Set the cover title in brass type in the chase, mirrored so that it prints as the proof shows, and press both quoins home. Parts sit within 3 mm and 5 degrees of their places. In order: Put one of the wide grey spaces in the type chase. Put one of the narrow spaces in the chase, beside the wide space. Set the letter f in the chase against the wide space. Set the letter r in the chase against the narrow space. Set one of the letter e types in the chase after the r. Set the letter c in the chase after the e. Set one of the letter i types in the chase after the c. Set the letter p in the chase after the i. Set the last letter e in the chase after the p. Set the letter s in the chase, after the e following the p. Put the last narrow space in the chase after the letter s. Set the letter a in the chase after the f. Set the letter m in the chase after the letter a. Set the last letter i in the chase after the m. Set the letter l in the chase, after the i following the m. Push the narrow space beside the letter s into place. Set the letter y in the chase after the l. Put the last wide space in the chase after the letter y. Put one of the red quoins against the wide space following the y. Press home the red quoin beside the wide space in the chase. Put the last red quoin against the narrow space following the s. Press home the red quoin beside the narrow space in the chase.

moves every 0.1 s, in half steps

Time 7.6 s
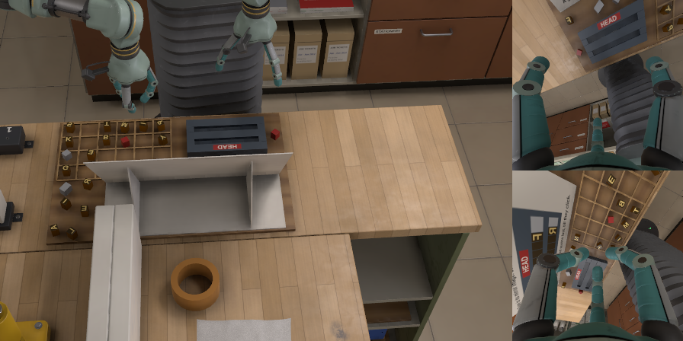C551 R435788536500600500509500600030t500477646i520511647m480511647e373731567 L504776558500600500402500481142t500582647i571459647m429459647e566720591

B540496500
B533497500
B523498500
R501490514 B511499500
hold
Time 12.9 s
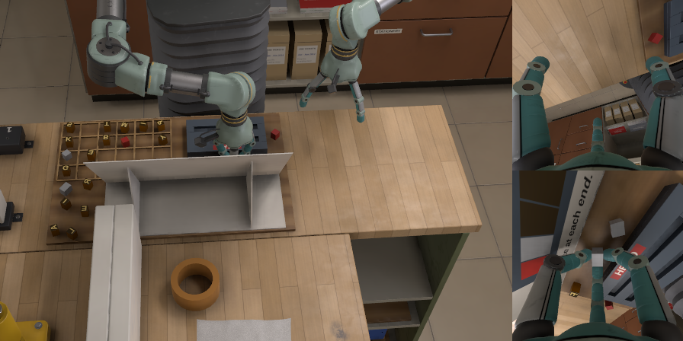C551 R493829528500600500500500600018t500483647i515509647m486508647e424759539 L555802554500600500402500481142t500582647i571459647m429459647e603736605

Rt500504498i494496497m505497497
Rt500505497i493496496m506497496
R497494502t500505498m506497497
R497478502
R495458504500502500500i495495497m504498499
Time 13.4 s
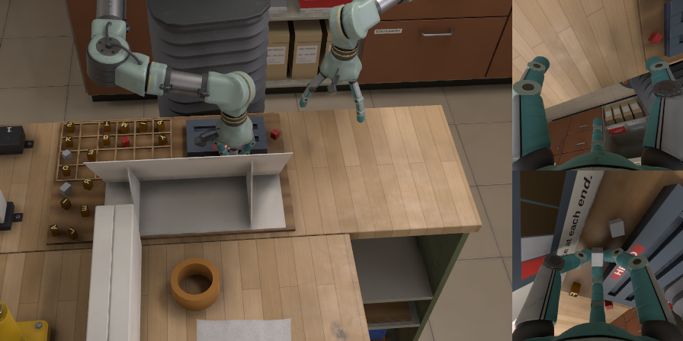C551 R493829528500600500500500600016t500483647i513509646m487507646e424758539 L555802554500600500402500481142t500582647i571459647m429459647e603736605

R486440508500508500500
R472434519500516500500
R445448537500530500500
R423468551500542500500
R409486559500552500500
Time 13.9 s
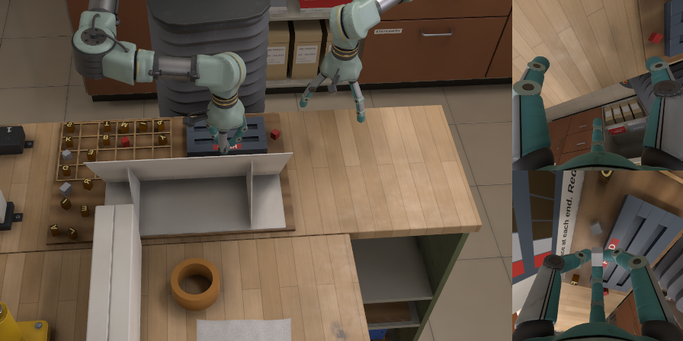C551 R486818532500600499514501599016t500483647i514508646m487507646e416752539 L555802554500600500402500481142t500582647i571459647m429459647e603736605

R410496560501552502500
R428504547501542502500
R449512536501530502500
R473510521
hold
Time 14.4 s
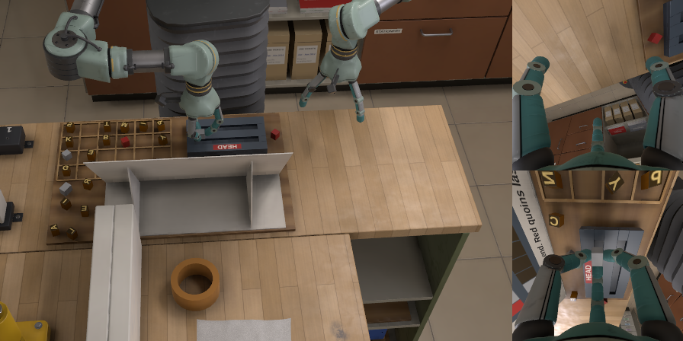C551 R472819541500600500542501591016t500483647i514508646m487507646e402755540 L555802554500600500402500481142t500582647i571459647m429459647e603736606

R495500504
Rt500505498i496494497
hold
hold
R501506502500502500500
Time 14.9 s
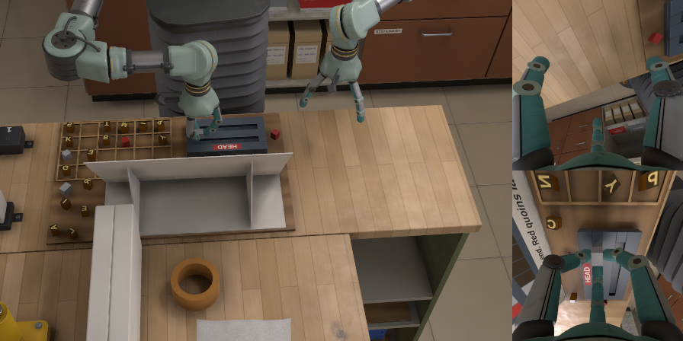C551 R472820542499600500542500591016t500483647i514508647m488507646e402756540 L555802554500600500402500481142t500582647i571459647m429459647e603736605

R501514502498502501500
R502522503
R501520502
R500518503
R498514501
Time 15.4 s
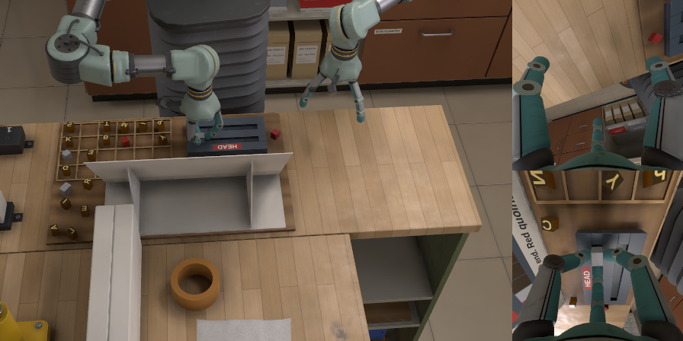C551 R472823542499600499543501590016t500483647i514507647m488507646e403758540 L555802554500600500402500481142t500582647i571459647m429459647e603736605

R497512502
R498508501
hold
R498502501
hold
Ri495495498m502498499
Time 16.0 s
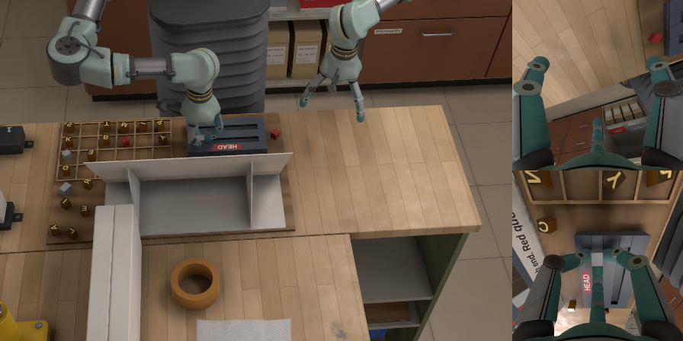C551 R472826541499600499543501590016t500483647i514508646m488507646e403759541 L555802555500600500402500481142t500582647i571459647m429459647e603736605

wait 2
Rt500503499i497498499m501499499
Rt500501500i500500499m501500500
Rt500498500i501501500m499501500
Rt500497500i503501500m498502500
R498500504t500495500i504501500m496502500
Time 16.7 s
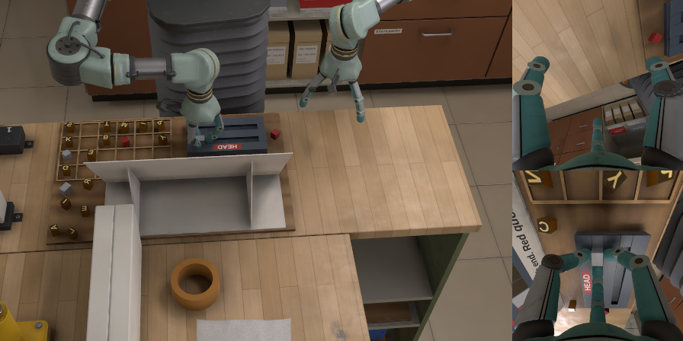C551 R472826541499600499543501590019t500481647i515509646m486508646e403759541 L555802554500600500402500481142t500582647i571459647m429459647e603736605

Rt500494500i505502500m494503500
Ri505503500
Rt500496500i505503501
Rt500497500i504503501
hold
Rt500501500i500501500m501499499
Rt500505498i495497498m506497497
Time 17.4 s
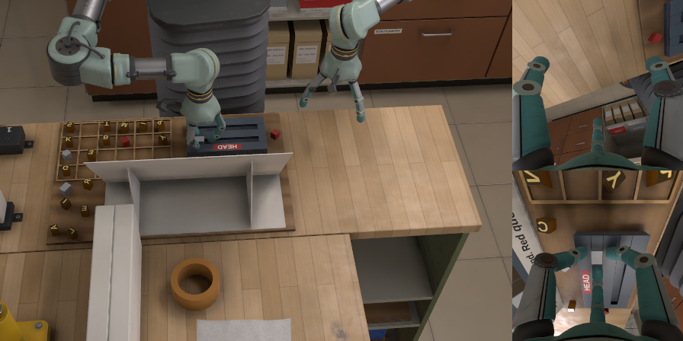C551 R472826542499600499543501590031t500475646i520511646m481511646e403759541 L555802554500600500402500481142t500582647i571459647m429459647e603736605

Rt500510497i489494496m511494495
Rt500511496i486493494m513493494
R498494501t500507498i491495496m508496497
R499478498500498500500t500499501i501500501m499500502
R502462493500492500500t500496502i505501503m494503504
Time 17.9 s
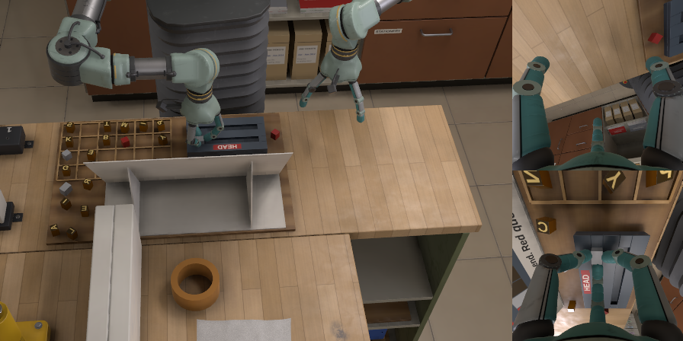C551 R472825542499600499543501590016t500481645i513508644m489507643e403759541 L555802554500600500402500481142t500582647i571459647m429459647e603736605

R512460473500470500500i506501502
R525470451502446499500i504502501m495503501
R532486433502428499500t500498501i504503501m495503501
R532496430502424499500i502502501
R526510445499438498500
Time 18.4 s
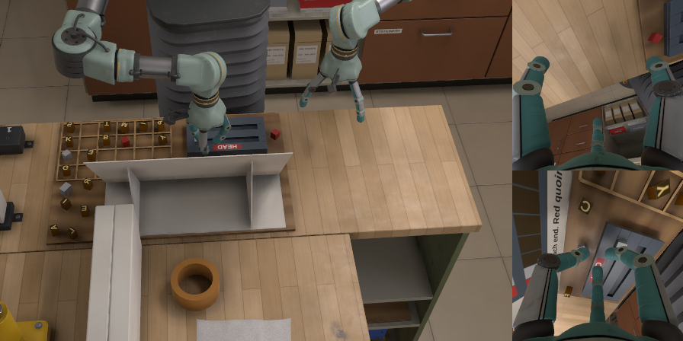C551 R477820533499600500514500599028t500478646i519511646m482510646e408752539 L555802554500600500402500481142t500582647i571459647m429459647e603736606

R517518462499458498500
R507516482499478498500
hold
R498502501
hold
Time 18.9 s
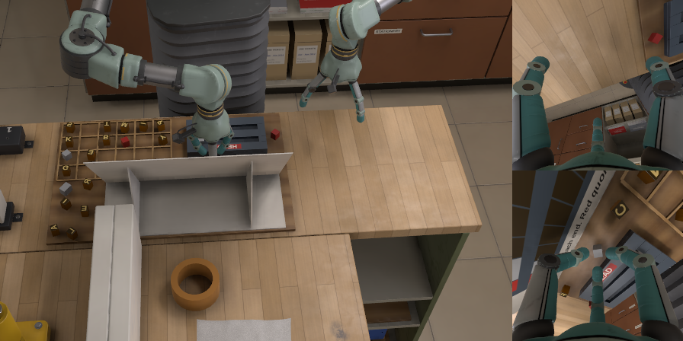C551 R480823527500600500489500599030t500477647i520511647m480511647e411752539 L555802554500600500402500481142t500582647i571459647m429459647e603736606

hold
hold
hold
R498510501500504500500
R498522501500506500500
R498532501500506500500
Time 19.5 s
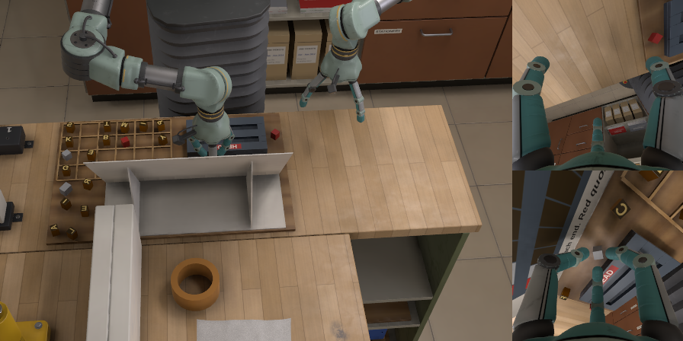C551 R480825527500600500490500600030t500477647i520511647m480511647e412754539 L555802554500600500402500481142t500582647i571459647m429459647e603736606

R498530501
R498520501
hold
hold
hold
Rt500504500i496498500m504498500
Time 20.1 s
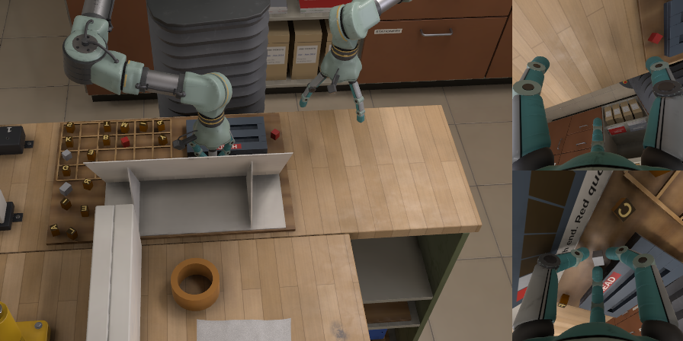C551 R480829527500600500492500600030t500477647i520511647m480511647e412757539 L555802554500600500402500481142t500582647i571459647m429459647e603736606

Rt500505500m505497500
Rt500505500i495498500m505497500
Rt500505500i495497500m505497500
Rt500505500i496497500m505497500
Rt500501500i499499500m505497500
